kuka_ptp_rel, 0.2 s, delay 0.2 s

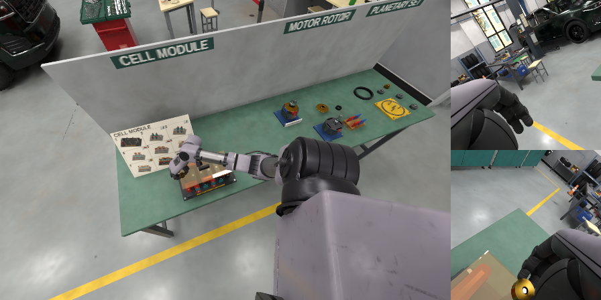R joints 4 25 86 51 -64 -49, 464 -367 949, -1 -1 -100, 76 65 -2, 21, tips 14 30 123, 22 66 124, 5 65 124, -12 41 57, -27 39 52. L joints -57 9 135 -1 -23 18, 229 275 1057, 30 -14 -94, -95 -10 -29, 42, tips 15 -18 124, 23 -75 125, 5 -75 125, -13 -76 122, -34 -76 109. Torso joints 689. Base. Camera 173 -67 1787, 10 -51 -86, -98 -19 0

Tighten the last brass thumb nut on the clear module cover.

R: PTP_REL {A1 -0.87, A2 -6.96, A3 -0.48, A4 -24.37, A5 1.02, A6 29.15}
R: GRIP(6.0)
R: SET_thumb({thumb_x 0.2, thumb_y -1.6, thumb_z 0.7})
R: SET_ring({ring_x -0.1, ring_y 1.8, ring_z -0.6})
L: PTP_REL {A1 -0.02, A2 -0.11, A3 0.02, A4 0.13, A5 -0.01, A6 -0.21}
L: GRIP(42.0)
